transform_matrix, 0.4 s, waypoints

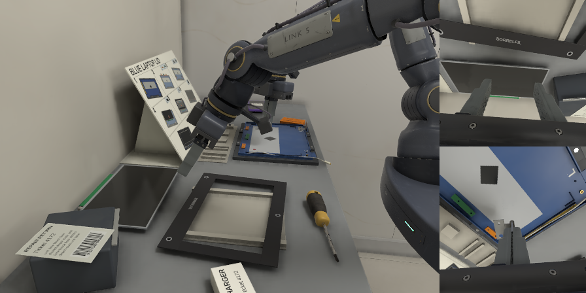R 471 -269 97, 10 11 -99, -78 62 -1, 1. L 643 88 119, 50 -3 -87, 5 100 -1, 60. Base. Camera 528 688 396, 8 -92 -37, -100 -9 1
right matrix: -0.614 -0.783 0.102 0.471 -0.775 0.622 0.111 -0.269 -0.151 -0.011 -0.989 0.097; gripper: 0.001
left matrix: -0.865 0.053 0.499 0.643 0.043 0.999 -0.031 0.088 -0.500 -0.006 -0.866 0.119; gripper: 0.060
base: 0.000 0.000 0.000

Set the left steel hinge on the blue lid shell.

right matrix: -0.231 -0.972 0.037 0.370 -0.960 0.234 0.155 -0.236 -0.160 0.000 -0.987 0.090; gripper: 0.000
left matrix: -0.864 0.052 0.501 0.642 0.045 0.999 -0.028 0.088 -0.502 -0.002 -0.865 0.119
